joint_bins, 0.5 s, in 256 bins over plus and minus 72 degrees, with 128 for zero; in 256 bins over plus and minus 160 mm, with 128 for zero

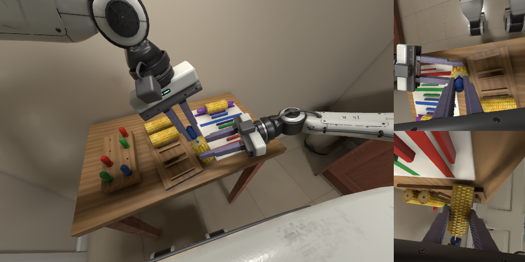R joints 80 78 -104 123 -24 31 87, 372 -104 68, 14 93 -34, -99 15 0, 42. L joints 119 15 -103 100 125 -63 83, 377 -73 142, -6 -33 -94, -12 94 -33, 17. Torso joints 275. Base. Head -16 49. Camera 146 -21 421, 64 -18 -75, -27 -96 0

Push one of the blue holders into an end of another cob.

128 128 128 128 129 128 127 79 124 124 125 129 122 135 131 0 128 128 128 128 128 128
